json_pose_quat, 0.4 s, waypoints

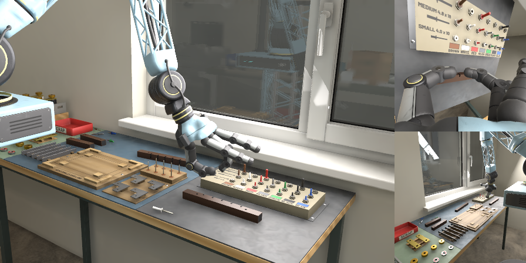R 492 -403 83, 25 -48 -84, 5 -86 51, 14, tips 0 -20 158, 30 125 157, 0 18 161, -30 120 161. Camera -449 -945 509, 80 53 -27, 55 -83 2
{"arm": {"position": [0.492, -0.403, 0.083], "rotation": [0.258, 0.958, 0.058, 0.113], "gripper": 0.014, "thumb": [0.000, -0.020, 0.158], "index": [0.030, 0.125, 0.157], "middle": [0.000, 0.018, 0.161], "ring": [-0.030, 0.120, 0.161]}}

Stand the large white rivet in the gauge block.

{"arm": {"position": [0.443, -0.375, 0.076], "rotation": [0.182, 0.934, 0.303, 0.056], "index": [0.030, 0.124, 0.157], "middle": [0.000, 0.019, 0.160], "ring": [-0.030, 0.123, 0.158]}}
